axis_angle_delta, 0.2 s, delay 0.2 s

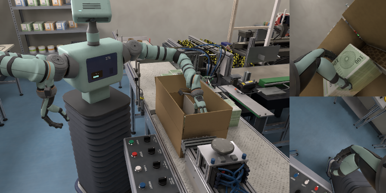R 339 -345 335, 37 53 -76, -44 -63 -65, 24, tips 12 21 104, 18 58 105, 3 58 105. L 548 262 183, 23 -10 -97, -85 47 -25, 77, tips 12 9 103, 18 -81 105, 4 -81 106. Base. Camera 1029 -573 780, -65 61 -46, 68 73 0

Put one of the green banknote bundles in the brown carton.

right position: -0.1 0.0 0.0; gripper: 2.4; thumb: 0.0 0.0 0.0; middle: 0.1 0.0 0.0
left position: 0.2 -0.1 -4.1; rotation: -0.81 -0.59 0.03 0.6; gripper: 6.2; thumb: 0.1 -3.7 0.1; index: -0.1 2.7 -0.1; middle: 0.0 1.3 -0.1
